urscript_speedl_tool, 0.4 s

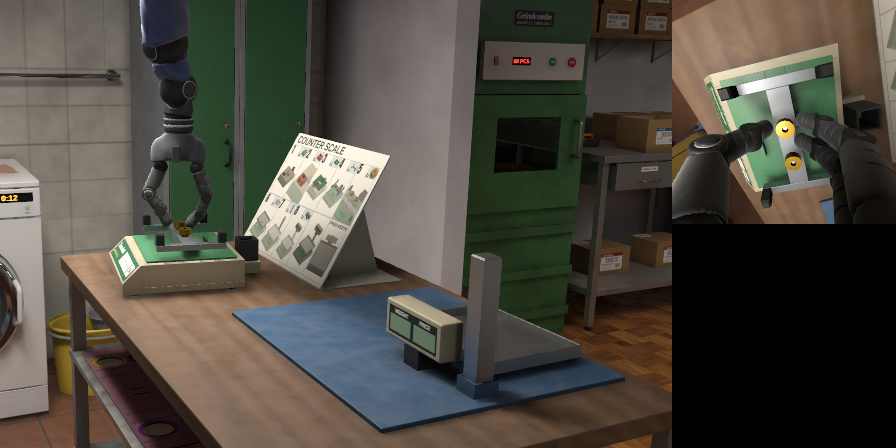R -313 373 1749, 0 100 0, 100 0 7, 28, tips 0 -26 176, 15 25 178, -15 25 178. Base. Camera 493, 1 21 98, 100 -3 0

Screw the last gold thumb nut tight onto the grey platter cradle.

speedl(in_tool([-0.002, 0.002, 0.002, 0.01, -0.01, -0.31]), a=5)
rq_move(207)
set_thumb([0.000, 0.000, 0.000])
set_index([0.000, 0.000, 0.000])
set_middle([0.000, 0.000, 0.000])
set_base([0.000, 0.000, 0.000])
